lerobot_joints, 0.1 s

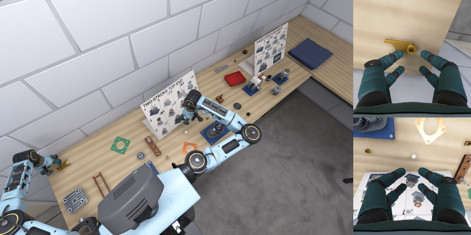R joints 86 105 -80 128 -85 95 108, 320 -418 181, 0 0 -100, -8 100 0, 23, tips 19 -20 131, 19 19 131, -19 20 131, -19 -20 131. L joints 89 46 -108 63 97 -70 -65, 584 363 49, 6 1 -100, -15 99 0, 32, tips 18 24 131, 19 -24 131, -19 -24 131, -19 23 131. Torso joints 659. Base. Camera 19 -59 1068, 35 -31 -88, -60 -80 4
{"right_j1.pos": 86.2, "right_j2.pos": 105.1, "right_j3.pos": -79.6, "right_j4.pos": 127.5, "right_j5.pos": -85.4, "right_j6.pos": 94.7, "right_j7.pos": 108.0, "right_grip.pos": 21, "right_thumb_x.pos": 18.5, "right_thumb_y.pos": -19.8, "right_thumb_z.pos": 130.7, "right_index_x.pos": 18.6, "right_index_y.pos": 19.4, "right_index_z.pos": 130.8, "right_middle_x.pos": -18.6, "right_middle_y.pos": 20.0, "right_middle_z.pos": 131.0, "right_ring_x.pos": -18.6, "right_ring_y.pos": -19.7, "right_ring_z.pos": 131.3, "left_j1.pos": 88.8, "left_j2.pos": 45.9, "left_j3.pos": -107.6, "left_j4.pos": 62.6, "left_j5.pos": 96.7, "left_j6.pos": -70.1, "left_j7.pos": -65.3, "left_grip.pos": 28, "left_thumb_x.pos": 18.4, "left_thumb_y.pos": 23.6, "left_thumb_z.pos": 130.8, "left_index_x.pos": 18.6, "left_index_y.pos": -24.3, "left_index_z.pos": 130.9, "left_middle_x.pos": -18.6, "left_middle_y.pos": -24.0, "left_middle_z.pos": 130.9, "left_ring_x.pos": -18.6, "left_ring_y.pos": 23.3, "left_ring_z.pos": 130.8, "t1.pos": 658.9, "forward.pos": 0.0, "left.pos": 0.0, "turn_left.pos": 0.0}

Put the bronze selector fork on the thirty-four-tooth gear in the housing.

{"right_j1.pos": 86.3, "right_j2.pos": 105.3, "right_j3.pos": -79.6, "right_j4.pos": 127.7, "right_j5.pos": -85.3, "right_j6.pos": 94.7, "right_j7.pos": 108.0, "right_grip.pos": 21, "right_thumb_x.pos": 18.5, "right_thumb_y.pos": -20.0, "right_thumb_z.pos": 130.8, "right_index_x.pos": 18.6, "right_index_y.pos": 19.8, "right_index_z.pos": 130.9, "right_middle_x.pos": -18.6, "right_middle_y.pos": 20.4, "right_middle_z.pos": 131.1, "right_ring_x.pos": -18.6, "right_ring_y.pos": -19.6, "right_ring_z.pos": 130.9, "left_j1.pos": 90.3, "left_j2.pos": 44.8, "left_j3.pos": -109.3, "left_j4.pos": 60.5, "left_j5.pos": 99.8, "left_j6.pos": -73.0, "left_j7.pos": -39.3, "left_grip.pos": 29, "left_thumb_x.pos": 18.4, "left_thumb_y.pos": 23.6, "left_thumb_z.pos": 130.8, "left_index_x.pos": 18.6, "left_index_y.pos": -24.4, "left_index_z.pos": 130.9, "left_middle_x.pos": -18.6, "left_middle_y.pos": -23.3, "left_middle_z.pos": 131.0, "left_ring_x.pos": -18.6, "left_ring_y.pos": 23.3, "left_ring_z.pos": 130.9, "t1.pos": 659.2, "forward.pos": 0.0, "left.pos": -0.2, "turn_left.pos": 0.0}
